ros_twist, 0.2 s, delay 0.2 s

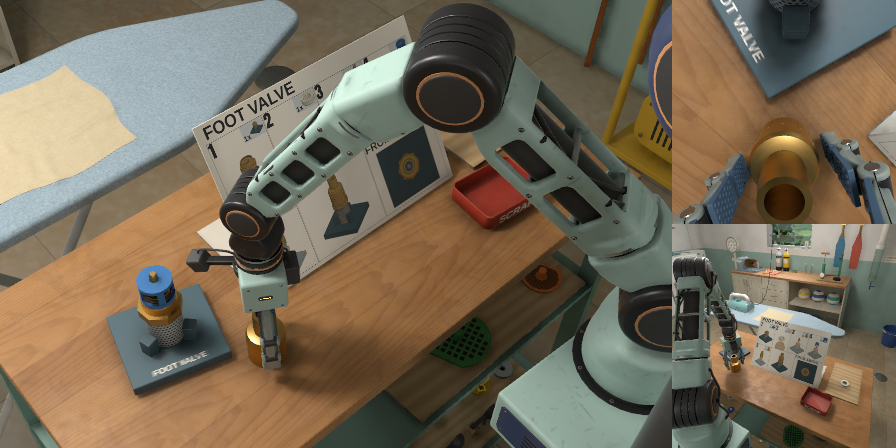R 426 282 47, 0 0 -100, 90 -44 0, 74. Base. Camera -191 638 1097, 52 -41 -75, -61 -79 1

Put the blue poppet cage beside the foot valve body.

twist: {linear: {x: 0.000, y: -0.001, z: 0.172}, angular: {x: 0.00, y: 0.00, z: 0.00}}
gripper: {position: 0.074}
cmd_vel: {linear: {x: 0.000, y: 0.000}, angular: {z: 0.00}}
